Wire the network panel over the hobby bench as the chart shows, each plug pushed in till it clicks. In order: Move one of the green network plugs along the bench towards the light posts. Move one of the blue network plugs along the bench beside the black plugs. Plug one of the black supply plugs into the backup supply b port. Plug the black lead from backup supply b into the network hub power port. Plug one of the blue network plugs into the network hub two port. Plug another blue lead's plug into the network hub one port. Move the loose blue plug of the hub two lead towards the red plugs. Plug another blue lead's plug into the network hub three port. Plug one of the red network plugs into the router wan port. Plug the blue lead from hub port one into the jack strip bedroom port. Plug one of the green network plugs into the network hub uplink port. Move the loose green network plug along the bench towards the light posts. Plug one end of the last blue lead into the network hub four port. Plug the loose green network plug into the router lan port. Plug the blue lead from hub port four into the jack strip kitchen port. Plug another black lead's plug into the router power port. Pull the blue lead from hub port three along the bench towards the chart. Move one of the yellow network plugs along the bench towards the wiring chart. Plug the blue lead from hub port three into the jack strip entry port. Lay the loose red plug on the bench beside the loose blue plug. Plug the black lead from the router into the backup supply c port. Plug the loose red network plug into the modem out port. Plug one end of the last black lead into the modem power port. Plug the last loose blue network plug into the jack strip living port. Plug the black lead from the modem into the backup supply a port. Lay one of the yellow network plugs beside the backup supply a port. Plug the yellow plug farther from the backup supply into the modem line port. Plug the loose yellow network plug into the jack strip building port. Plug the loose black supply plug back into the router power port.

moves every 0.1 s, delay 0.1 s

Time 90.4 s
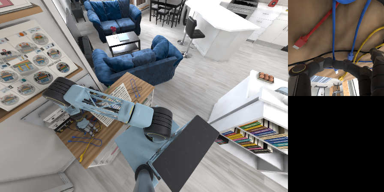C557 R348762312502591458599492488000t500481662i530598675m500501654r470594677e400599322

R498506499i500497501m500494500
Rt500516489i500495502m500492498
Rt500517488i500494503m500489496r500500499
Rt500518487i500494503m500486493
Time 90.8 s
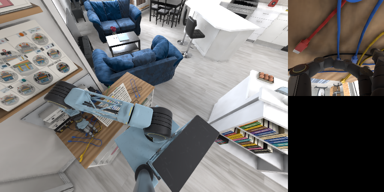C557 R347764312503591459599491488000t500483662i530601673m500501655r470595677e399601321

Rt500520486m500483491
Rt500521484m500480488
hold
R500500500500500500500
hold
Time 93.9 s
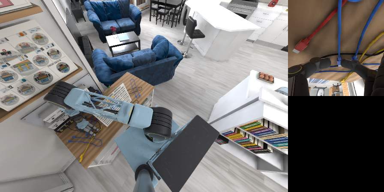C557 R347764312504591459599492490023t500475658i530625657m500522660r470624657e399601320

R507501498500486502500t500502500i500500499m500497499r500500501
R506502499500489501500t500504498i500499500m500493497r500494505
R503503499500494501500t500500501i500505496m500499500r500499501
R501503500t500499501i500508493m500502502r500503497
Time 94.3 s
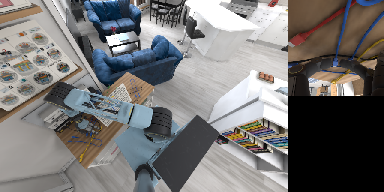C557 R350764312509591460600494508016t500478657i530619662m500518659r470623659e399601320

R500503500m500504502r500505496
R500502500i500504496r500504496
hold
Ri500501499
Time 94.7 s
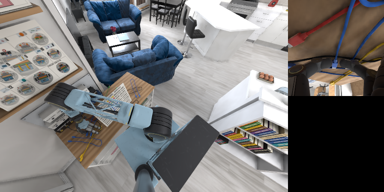C557 R350766311509591460599495510018t500478658i530624657m500520660r470623658e399602320

Rr500501499
Rt500503500m500498500
Rt500505500i500499500m500495500
Rt500505500i500499500
Rt500504500i500501500m500495500
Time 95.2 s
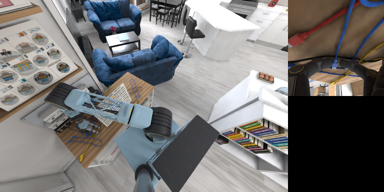C557 R350766311509591460599495509013t500481658i530624657m500517660r470625656e399602320

Rt500504500m500495500
Rm500495500
Rt500502498i500499501m500495497r500499501
Rt500509494i500495504m500484491r500494505
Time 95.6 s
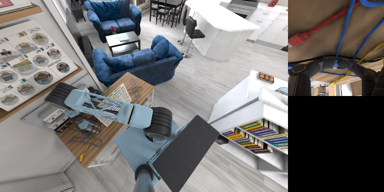C557 R350766311509591460599495509007t500483659i530625657m500514661r470625656e399602320

Rt500515490i500493506m500475483r500493506
Rt500517489i500492506m500473481r500492506
Ri500492506r500492506
R501498499t500518489i500492506r500492506
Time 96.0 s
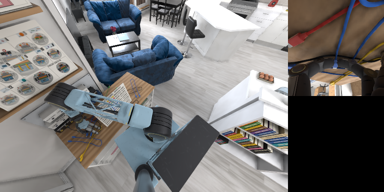C557 R350766311509591460599494509007t500483659i530618662m500513660r470617663e399602320

R500496499t500518488i500492505r500492505
R500491500i500492505m500473482r500492505
R500486500i500492505r500492505
R500481500i500492505r500492505
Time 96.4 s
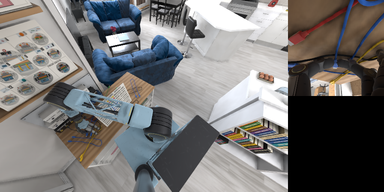C557 R350763311509591460599494509007t500483659i530609668m500513660r470607669e399599319

R501479500i500493504r500492505
R500486500i500493504r500492504
R500495500i500493504r500494503
hold
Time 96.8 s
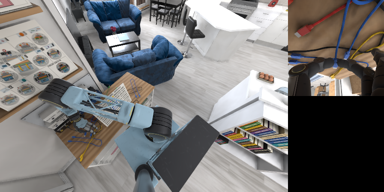C557 R350756311509591460599495509007t500483659i530601673m500513661r470598675e400594318

Ri500495503r500497501
Ri500509495r500508496
Ri500516491r500516491
Rr500516491
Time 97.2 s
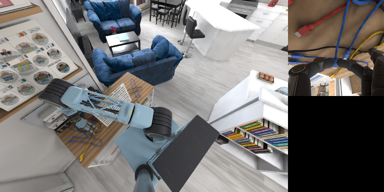C557 R350756311509591460599495509007t500483659i530601673m500513661r470599674e400594318

Ri500515490r500515490
Ri500514489r500515489
Ri500513490r500513489
Rr500509492
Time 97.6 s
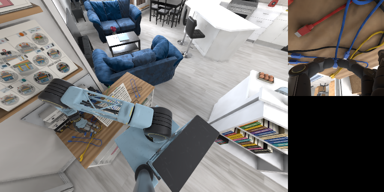C557 R350756311509591460599495509007t500483659i530620660m500513661r470620661e400594318

hold
hold
hold
R500499496
R500499490
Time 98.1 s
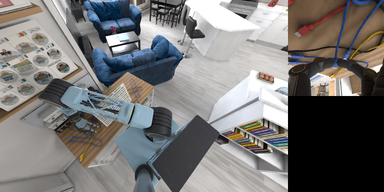C557 R350756311509591460599495509007t500483659i530626656m500513661r470626656e400594318

R500499480501501500500
R500498471502503500500
R500494462503507500500e500486477
R499490461504512500500
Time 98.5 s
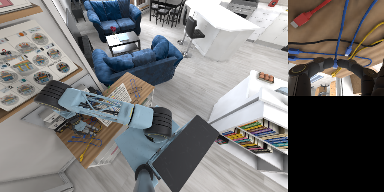C557 R350756301507592461600494506007t500483659i530626656m500513661r470626656e400590311

R498485485504521499500
R498484513504528499500
R497486533503531499500
R497490540502531499500
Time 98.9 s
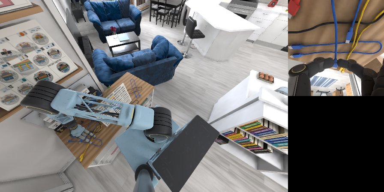C557 R349749298496594467596494472007t500483659i530626656m500513661r470626656e403580308

R498494541501530499500
R498495541501530500500e508490525
R499496542501530500500
R500497541500530500500
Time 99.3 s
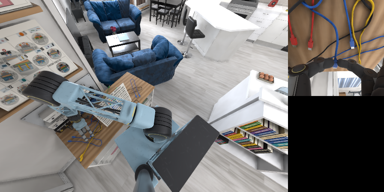C557 R347747316483595473573494431007t500483659i530626656m500513661r470626655e406577317

R500499540500531501500
R500499541500532501500
R502498541500531501500
R502498538500530501500
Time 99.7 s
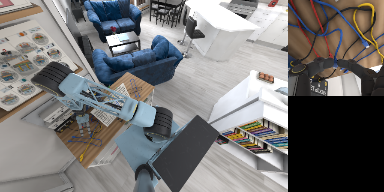C557 R347746334472595484533494406007t500483659i530626656m500513661r470626655e409575328

R502499532501525501500e513498533
R502499525501519501500e512499529
R503499522501517501500e505499511
R503500522501517501500e495499487
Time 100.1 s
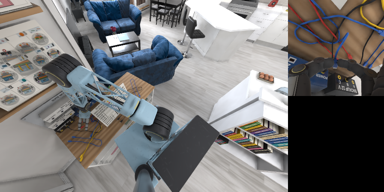C557 R348746348467594495498494400007t500483659i530626656m500513661r470626655e413574337

R503500525502519501500e487501468
R503499528503522502500e486502462
R504499531504524502500e486505463
R505502534505524501500e485510463
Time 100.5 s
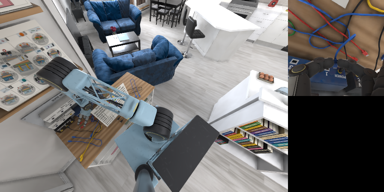C557 R350746360465593508467496406007t500483659i530626656m500513661r470626655e409575326

R502507530505520500500e485516468
R499512522504514500500e487520478
R497513514503508500500e490519486
R497511507502503500500e493514491
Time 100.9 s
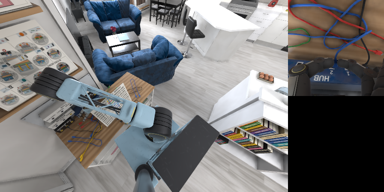C557 R351750371469593522444501417007t500483659i530626656m500513661r470626655e404582318

R498507502501501500500e496508495
R499502501e498503496
Re499501497
hold
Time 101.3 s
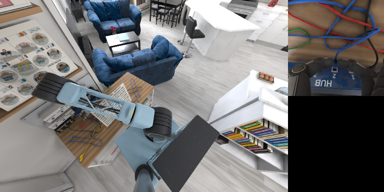C557 R350752372470592523442502418007t500483659i530626656m500513661r470626655e403584317

hold
R499500501501500500500
R497500502502500501500
R496500502
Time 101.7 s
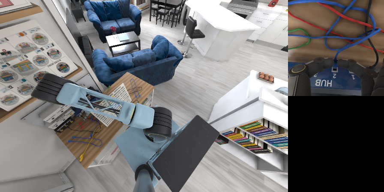C557 R349752373469592524442502418007t500483659i530626656m500513661r470626655e402585315

R496501502502500502500
R497501504
R497500502501500501500
R496500504500499502500
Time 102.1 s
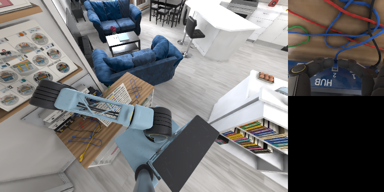C557 R348752374468591526442503418007t500483659i530626656m500513661r470626655e401587312

R497501505498497504500
R497501504497496505500
R496501503497496505500
R494500503498497504500
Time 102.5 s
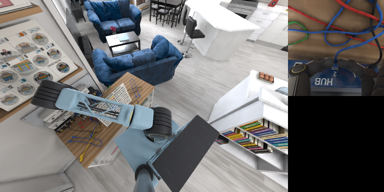C557 R346753375462590522445497416007t500483659i530626656m500513661r470626655e400589313

R493500503499498503500
R493501503
R493500503
R492500504
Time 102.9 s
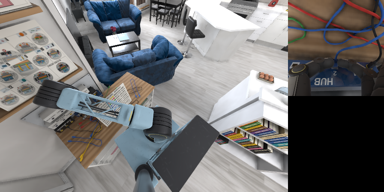C557 R345753376459589520447495415007t500483659i530626656m500513661r470626655e400589315

hold
hold
hold
R496500501t500517489m500474483
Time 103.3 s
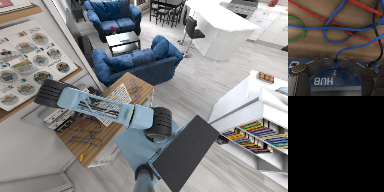C557 R344753377458589520447495415007t500483659i530626656m500513661r470626655e400589315

R498500500t500509495m500486493
R501499499500500500500t500499500m500499500
R501495499m500501500
R503489499500501499500t500499500
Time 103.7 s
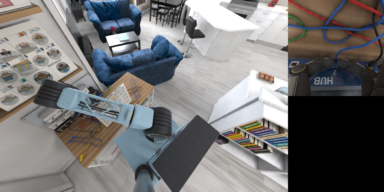C557 R345752376458589520447495415007t500483659i530626656m500513661r470626655e401589314

R511483499501505497500t500498500m500502500
R520480499501510495500t500496500m500504500r500500501
R532484507500514493500i500499501m500505499
R542491520499517491500t500498499r500499501
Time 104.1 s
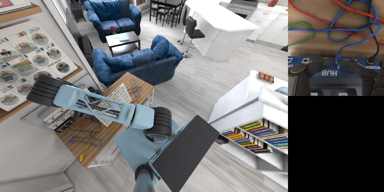C557 R353745378467591526436499423014t500480659i530626656m500517661r470626655e404579315

R547498532498517492500m500502499
R546501538498515493500r500499501
R545502540498514494500
R544502542498513495500
